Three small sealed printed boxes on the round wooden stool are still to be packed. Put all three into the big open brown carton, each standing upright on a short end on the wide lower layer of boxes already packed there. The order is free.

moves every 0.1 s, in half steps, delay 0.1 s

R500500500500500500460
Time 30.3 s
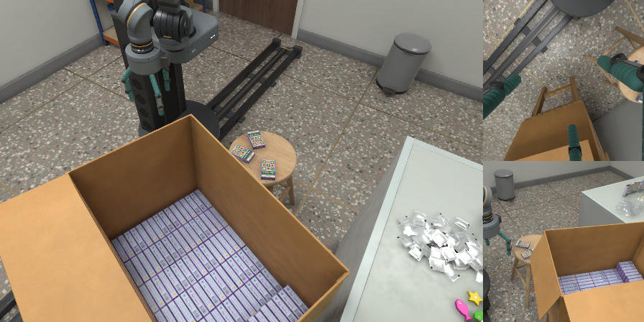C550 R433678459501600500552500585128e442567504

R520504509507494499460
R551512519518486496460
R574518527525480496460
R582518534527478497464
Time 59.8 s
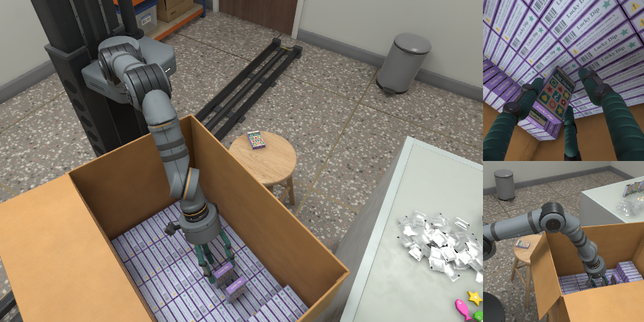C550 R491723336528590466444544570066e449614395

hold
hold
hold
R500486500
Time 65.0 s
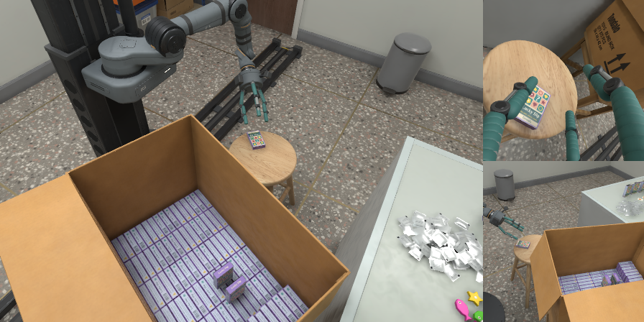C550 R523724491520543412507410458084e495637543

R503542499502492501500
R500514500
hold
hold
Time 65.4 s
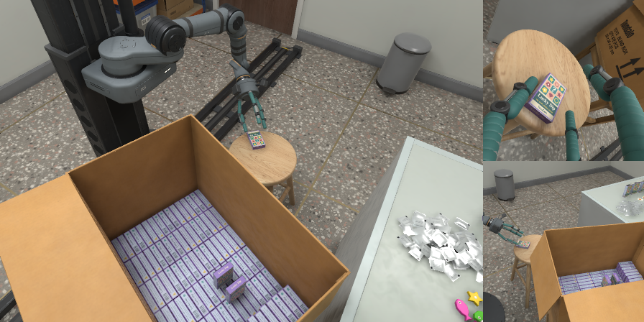C550 R524734493526542413512409460084e493647545

hold
hold
R496502500500502500500
R491506500
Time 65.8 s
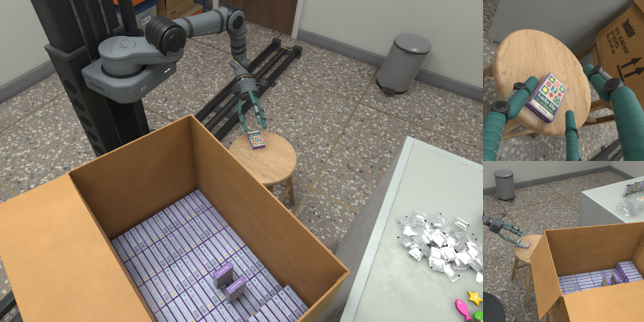C550 R524734493526542413512409459084e494646545

R495524493
R501540487
R504542484
R504532489
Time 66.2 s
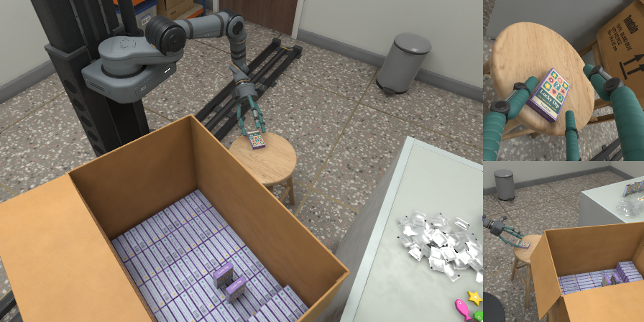C550 R523740491525542413511409459084e494651544

R503518495
hold
hold
hold
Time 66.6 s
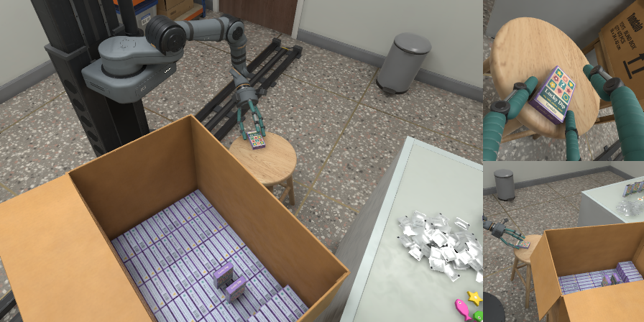C550 R524744490525542413511409459084e494655543

R500500500500500500480
hold
hold
hold
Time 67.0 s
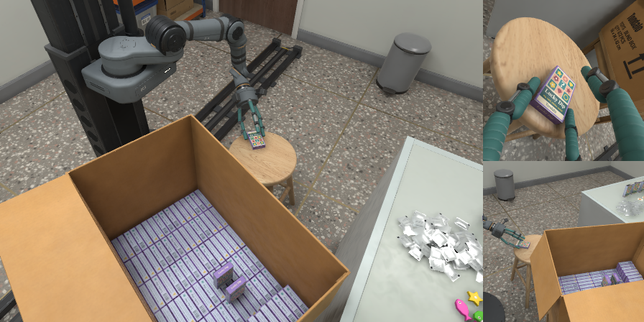C550 R524744490525542413511409459072e494655543

hold
hold
R500488500
R500470500
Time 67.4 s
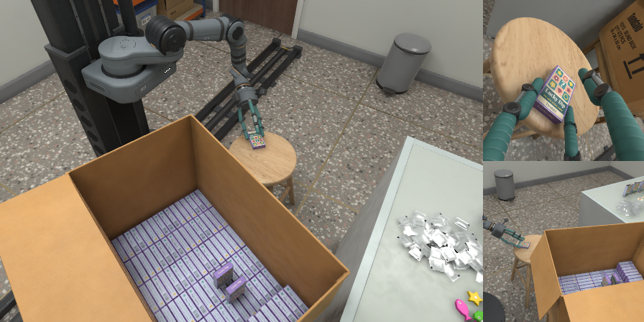C550 R524743490525542413512409459065e494655543

R500448500
R499426497
R500432500
R500464500
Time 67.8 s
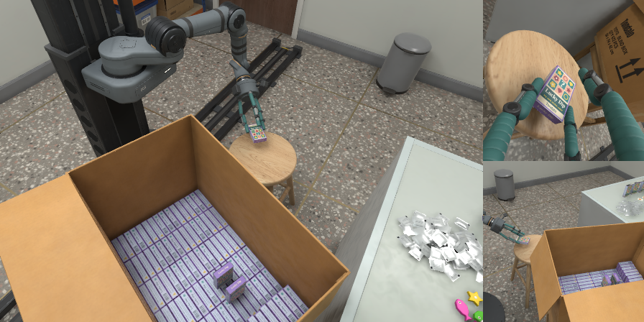C550 R524731490526543413512410459065e495644543

hold
hold
hold
hold
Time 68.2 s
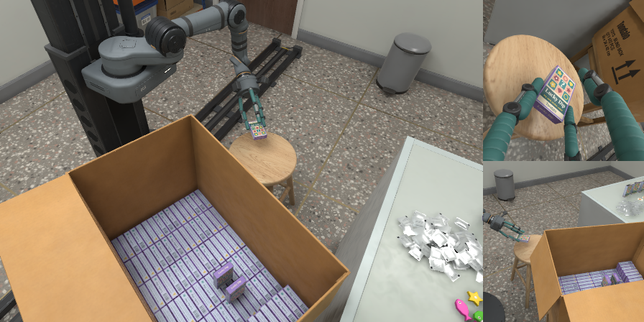C550 R524728490525542413511409459065e495640543

R502460488501506498500
R505418471506512494500
R506396453511520488500
R503394437512528482500
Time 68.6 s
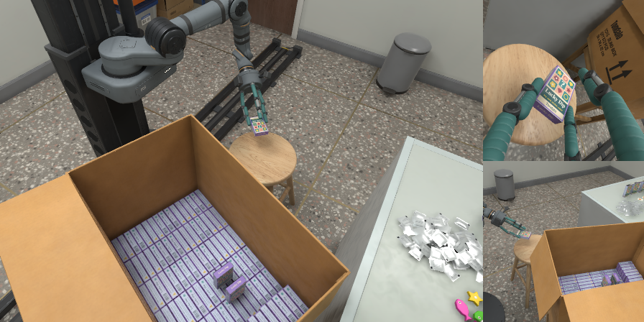C550 R524717486522544413506411456065e496631540

R503396424514536478500
R501400416516540475500
R497406411517542469500
R495410410518542467500
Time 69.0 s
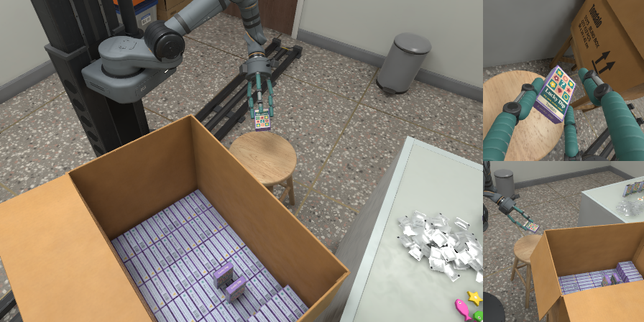C550 R525695470508553416479418446065e497606521

R494414408519542465500
R493416405519540462500
R490416403518540460500
R487418404518540460500
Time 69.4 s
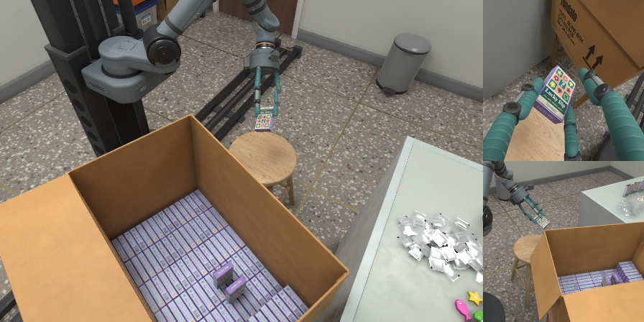C550 R524677450500565424442438447065e488587496

R484420404516538459500
R484420404515536456500
R482418405514534455500
R480420404513532457500
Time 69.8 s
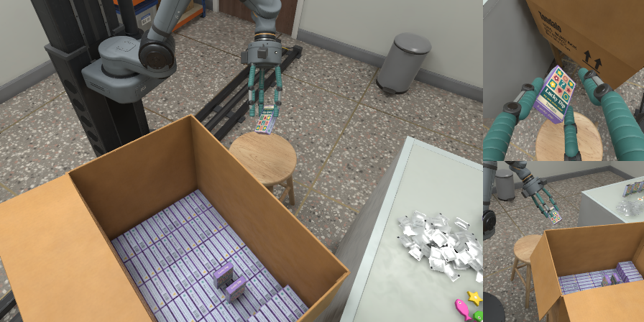C550 R521659429502575434414468461065e471575477

R475420404511532456500
R471422404509532455500
R467422406508530456500
R464424404505528457500
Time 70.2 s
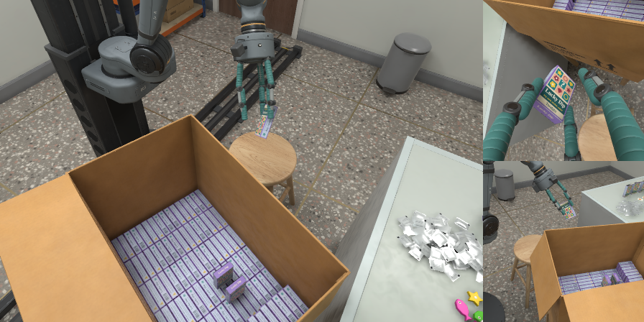C550 R515642409513578439402503482065e452569465

R460428403504528459500
R455434400504528459500
R450446397506528460500
R442462395507530463500
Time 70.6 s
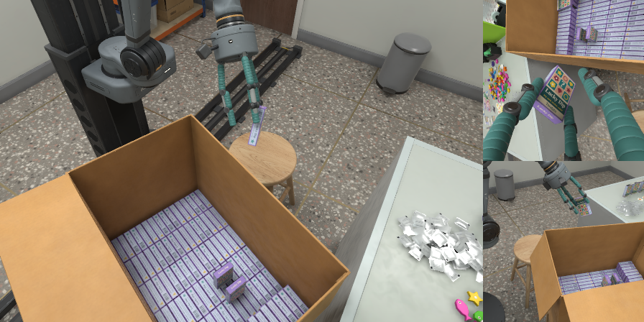C550 R506627387524575439406533504065e437567459

R441492396511530467500
R442524399515530472500
R446558408519528478500
R451586423523526483500
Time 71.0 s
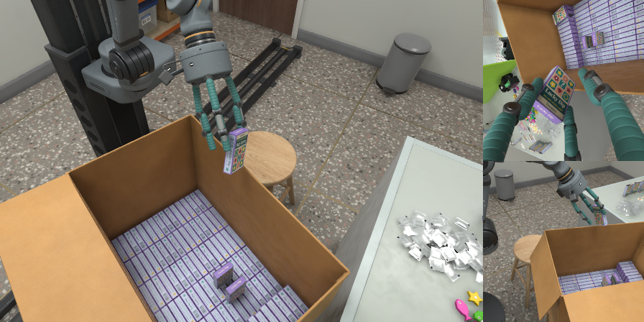C550 R494628365528576441420552529065e430567450

R462606440525522484500
R472616452526520487500
R479622463525518491500
R486626472523514492500
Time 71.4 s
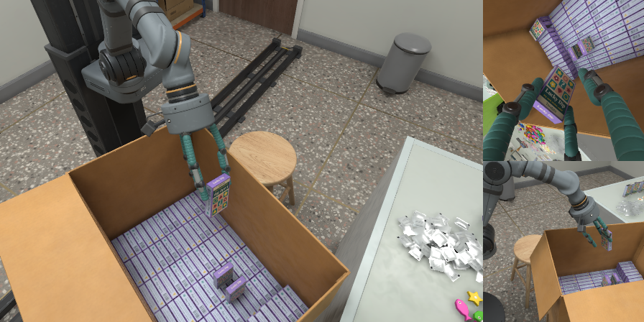C550 R486650352527583451432552552065e431571434

R491628479520512493500
R492628486519512495500
R494628490516510495500
R497622494514506496500
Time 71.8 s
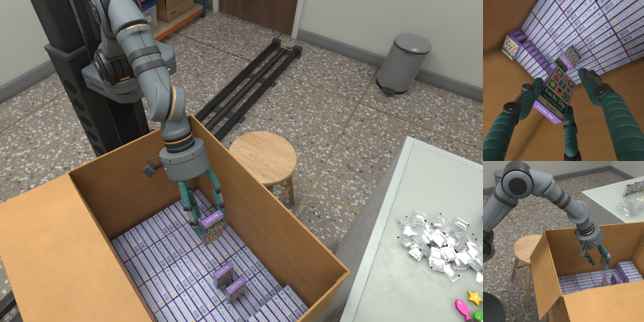C550 R484677346527588461441547566065e435579418

R499602497508504498500
R502580501505502498500
R504546505
hold
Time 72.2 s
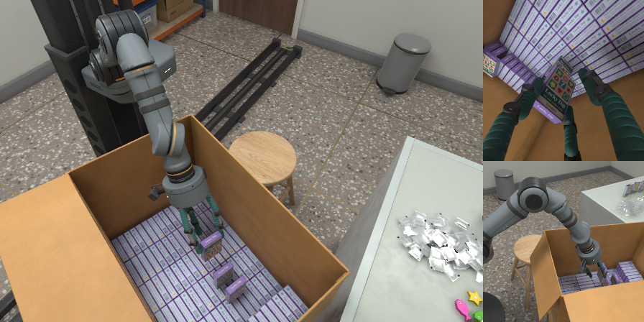C550 R483697345527590466444544571065e438590407

hold
hold
hold
R502540501
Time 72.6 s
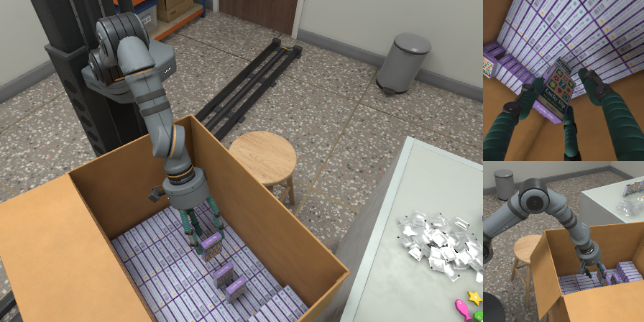C550 R483698345527590466444544570065e438591407

R502580501
R500594500502500501500
R500580500
R500562500
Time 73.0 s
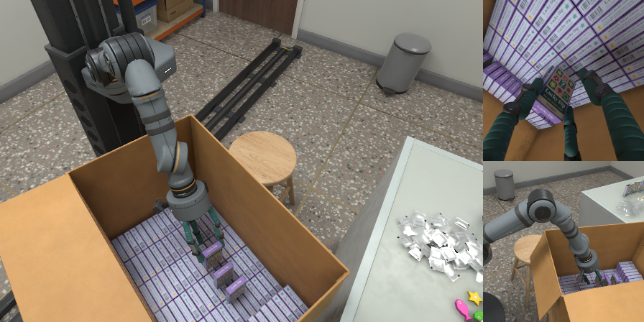C550 R483713345527590467444543571065e441599402

R499546502
R499530502
R500520500
hold
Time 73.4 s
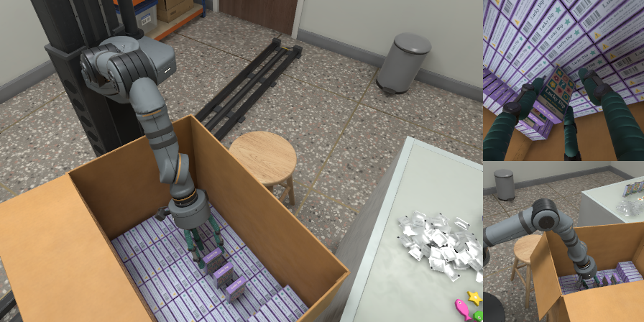C550 R483722345527590466444543570065e442608399

R500504500
hold
hold
R500500500500500500518
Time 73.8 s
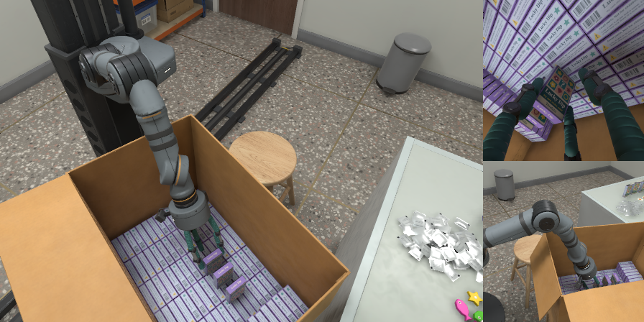C550 R483723345527590466444543570065e441609398

hold
hold
R500500500
hold
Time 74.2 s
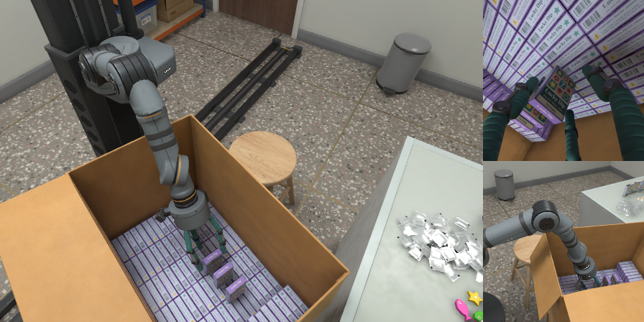C550 R483723345527590466444543570084e441609398

hold
R499488502
R497464505
R495438509
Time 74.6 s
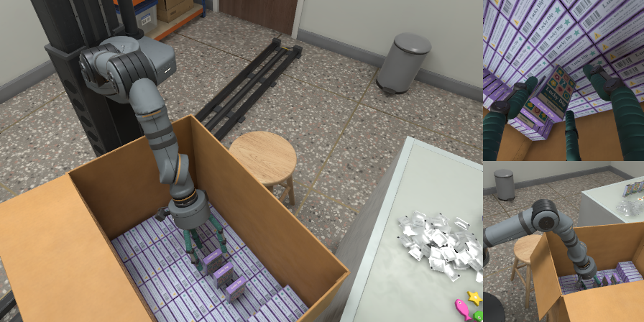C550 R483721346527590466444543570084e441608399

R492420510
R493410508
R494402506
R494398506
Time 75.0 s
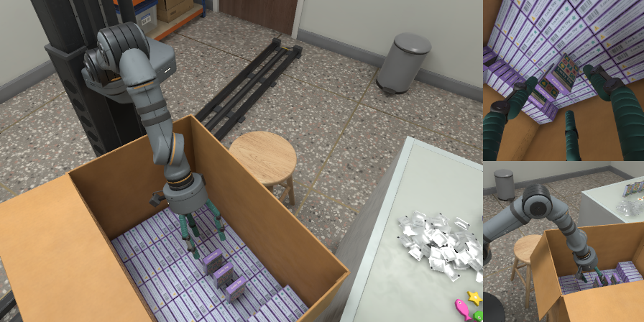C550 R482703347527590466444544570084e438595404

R494398506
R492400510
R491400513
R487398516
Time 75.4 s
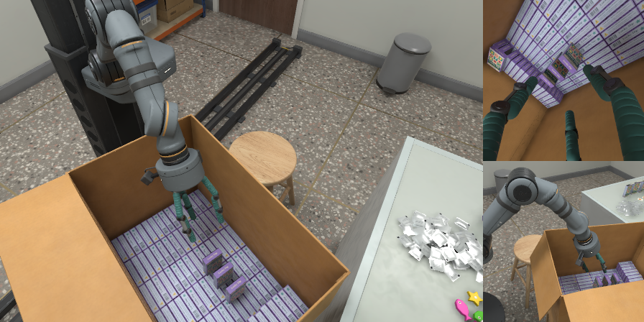C550 R480681349527590466444543570084e433583414

R483398518
R481398522
R479398525
R477398529
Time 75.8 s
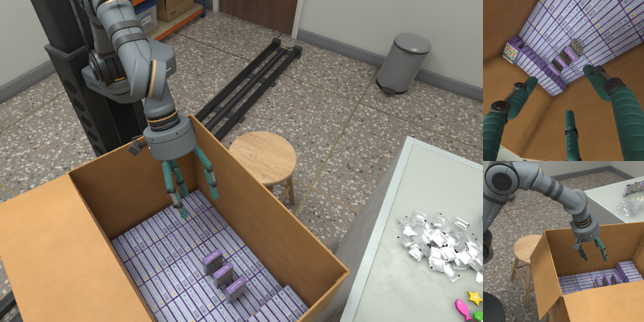C550 R477659354528590466444544570084e426574424

R476398530
R479422525
R489462512
hold
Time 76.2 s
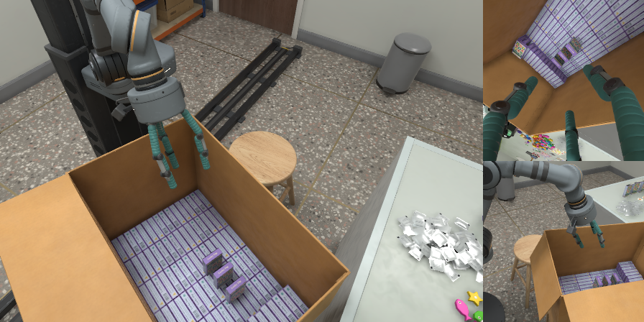C550 R472641360528590466444544570084e420570434

hold
hold
hold
hold
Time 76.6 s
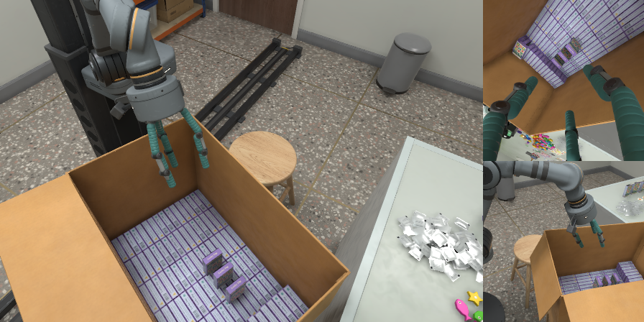C550 R472641359527590467444543570084e420570434

hold
hold
hold
hold
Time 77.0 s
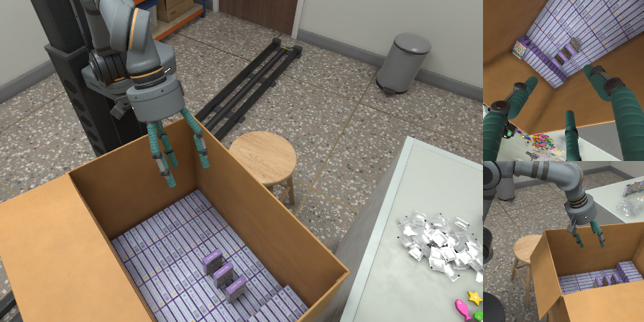C550 R472641359527590467443543570084e420570434

hold
hold
hold
hold
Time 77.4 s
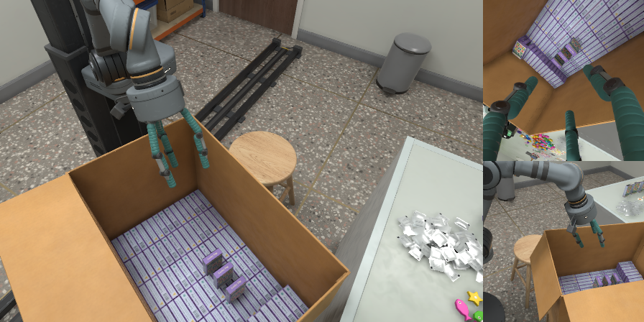C550 R472641359527590467443543570084e420570434

done
